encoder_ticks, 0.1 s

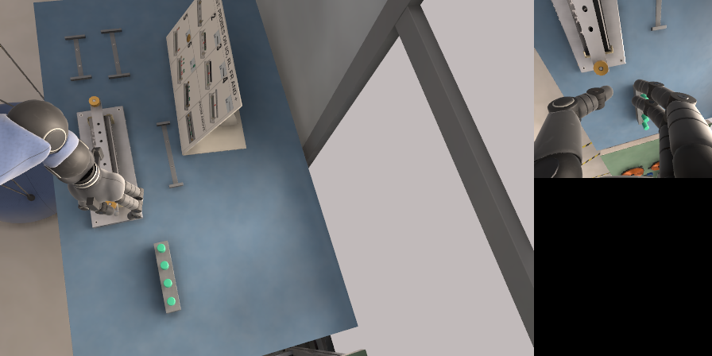R joints 129 61 -126 124 -77 2 143, 664 -420 1007, 20 -7 -98, 97 11 20, 33, tips 0 -28 176, 15 27 178, -15 27 178. Torso joints 650. Base. Camera 876 -682 2002, 13 36 -93, 99 6 16
3513,2745,618,3454,1171,2068,3670,33,0,-28,176,15,27,178,-15,27,178,650,0,0,2048

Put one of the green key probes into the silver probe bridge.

3508,2753,602,3431,1201,2001,3479,33,0,-29,177,15,27,178,-15,27,178,650,0,0,2048
